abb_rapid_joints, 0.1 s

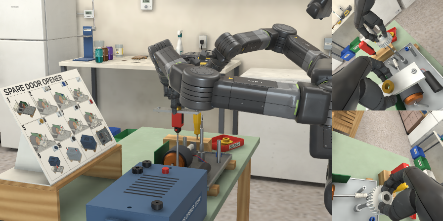R joints 122 47 -106 115 -107 89 -86, 479 -225 282, 0 0 -100, 88 -48 0, 21, tips 16 27 124, 25 62 125, 7 65 126, -10 43 56, -22 42 51. L joints 99 16 -82 71 114 -70 -37, 512 -43 278, 0 0 -100, 0 100 0, 34, tips 14 -22 124, 24 -71 125, 6 -71 125, -10 -43 56, -22 -42 51. Torso joints 297. Base. Camera 11 1463 630, 33 -92 -22, -94 -34 0
T_ROB_R: MoveAbsJ [121.5,47.4,-106.5,115.2,-107.2,89.4,-85.8], vmax, fine, tool0;
T_ROB_R: g_MoveTo 21.1;
T_ROB_R: Set_thumb [15.8,27.5,124.2];
T_ROB_R: Set_index [24.8,62.3,125.2];
T_ROB_R: Set_middle [6.8,64.9,125.5];
T_ROB_R: Set_ring [-10.1,43.4,55.8];
T_ROB_R: Set_little [-21.9,42.1,51.1];
T_ROB_L: MoveAbsJ [98.6,16.2,-82.3,70.7,114.2,-70.4,-36.6], vmax, fine, tool0;
T_ROB_L: g_MoveTo 33.7;
T_ROB_L: Set_thumb [13.6,-22.0,124.3];
T_ROB_L: Set_index [24.0,-70.6,124.9];
T_ROB_L: Set_middle [5.7,-71.0,125.3];
T_ROB_L: Set_ring [-9.8,-42.5,55.9];
T_ROB_L: Set_little [-22.1,-42.3,50.8];
Set_torso [296.7];
Set_base [0.0,0.0,0.0];

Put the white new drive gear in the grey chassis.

T_ROB_R: MoveAbsJ [121.0,47.5,-106.8,115.5,-107.8,89.1,-85.4], vmax, fine, tool0;
T_ROB_R: g_MoveTo 6.7;
T_ROB_R: Set_thumb [17.2,49.3,117.3];
T_ROB_R: Set_index [21.9,52.8,121.6];
T_ROB_R: Set_middle [6.2,53.1,120.7];
T_ROB_R: Set_ring [-10.2,43.7,55.6];
T_ROB_R: Set_little [-21.5,42.1,51.2];
T_ROB_L: g_MoveTo 18.9;
T_ROB_L: Set_thumb [17.2,-56.0,112.3];
T_ROB_L: Set_index [21.8,-53.2,119.6];
T_ROB_L: Set_middle [4.9,-53.3,118.3];
T_ROB_L: Set_ring [-9.9,-41.9,56.1];
T_ROB_L: Set_little [-21.5,-41.5,51.6];
Set_base [0.1,-0.2,0.0];
